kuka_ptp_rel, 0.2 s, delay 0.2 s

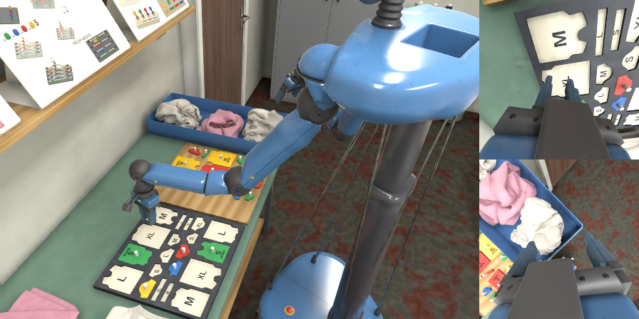R joints 12 10 125 0 -110 0, 517 -308 227, 41 -9 -91, -21 -98 0, 94. L joints 35 29 70 0 -98 -123, 509 522 68, 0 0 -100, -100 -5 0, 28. Torso joints 717. Base. Camera -355 1058 1105, 51 -60 -62, -75 -66 2

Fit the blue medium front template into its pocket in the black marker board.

R: PTP_REL {A1 0.04, A2 0.01, A3 -0.05, A4 0.03, A5 0.02, A6 -0.02}
L: PTP_REL {A1 -6.11, A2 0.62, A3 -1.15, A4 0.00, A5 0.54, A6 6.11}
